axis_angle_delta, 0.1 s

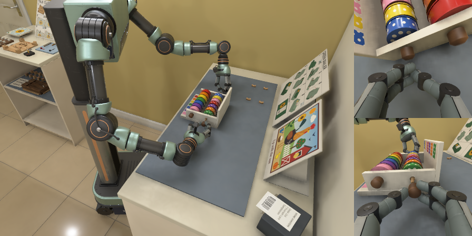R 478 -239 52, 43 89 -17, 90 -44 0, 12, tips 0 -15 145, 12 14 146, -12 15 147. L 616 36 50, -1 -54 -84, -66 64 -40, 0, tips 0 5 145, 12 -4 146, -12 -5 146. Base. Camera 345 -1027 782, 1 76 -66, 100 -2 0

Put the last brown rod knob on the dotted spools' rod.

right position: 0.0 0.3 -0.1; rotation: 0.99 -0.12 -0.10 0.9; gripper: 0.0; thumb: 0.0 1.0 -0.4; index: 0.0 -0.7 -0.2; middle: 0.0 -0.9 -0.3
left position: 0.0 0.0 0.0; thumb: 0.0 -0.2 -0.1; index: 0.0 0.2 -0.1; middle: 0.0 0.2 -0.1
base: 0.0 0.0 0.0
